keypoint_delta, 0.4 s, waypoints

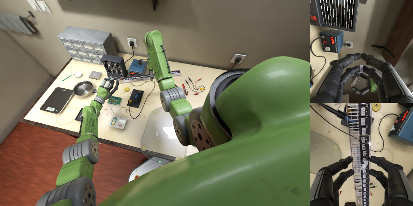R -7 625 563, 0 100 0, -17 0 99, 37, tips 19 -27 146, 18 26 145, -18 26 146, -18 -27 146. L -265 628 533, 42 -10 90, -17 -98 -3, 0, tips 18 5 146, 18 -8 146, -18 -11 146, -18 9 147. Head -32 60. Camera 845, 0 87 49, 100 0 0

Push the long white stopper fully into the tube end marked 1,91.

R500500500498499515503499486t500537481i500451468m500450468r500549472 L502511501495484500501492500t500498499i500504499m500505498r500493498
